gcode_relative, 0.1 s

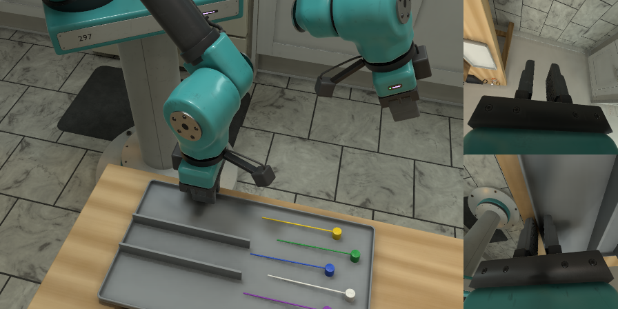R 695 -37 17, 0 0 -100, 82 -57 0, 14. L 737 278 149, 18 41 -89, -89 45 2, 22. Camera 1149 -158 659, -61 22 -76, 34 94 0

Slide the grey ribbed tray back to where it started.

T1 G91 G1 X0.0 Y0.0 Z4.0
